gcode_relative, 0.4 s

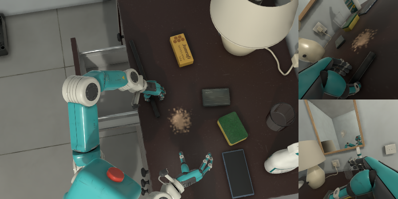R 354 106 1047, 33 90 -28, 94 -28 21, 63, tips 10 -8 81, 14 69 82, 3 70 83, -8 70 80, -19 69 68. L 297 367 793, 4 -14 -99, -100 2 -4, 29, tips 10 -11 82, 14 -50 83, 3 -50 82, -8 -51 80, -18 -52 72. Camera 158 -153 2364, 7 31 -95, 98 -18 2

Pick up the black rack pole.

T2 G91 G1 X-1.4 Y20.6 Z0.3 A0.0 B0.0 C-1.4 S28.8
